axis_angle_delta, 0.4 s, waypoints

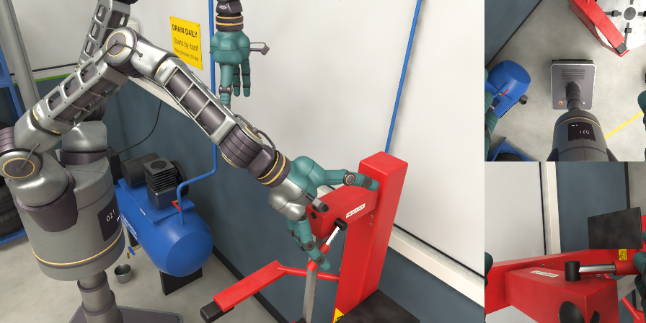R 1002 -291 1492, 72 19 -67, -54 -46 -71, 202, tips 0 -119 232, 37 117 235, 0 111 236, -37 119 233. L 647 92 1654, 0 0 -100, 0 -100 0, 202, tips 0 120 232, 37 -117 234, 0 -117 234, -37 -117 234. Camera 863 -1079 2112, -13 85 -50, 99 15 -1

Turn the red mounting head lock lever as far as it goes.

right position: -5.1 -3.4 4.0; rotation: 0.93 -0.37 -0.09 2.6; thumb: 0.0 0.0 0.0; index: 0.0 0.0 0.0; middle: 0.0 1.3 -0.5; ring: 0.0 -0.5 0.2
left position: -0.1 0.1 0.1; rotation: -0.45 -0.85 -0.26 0.1
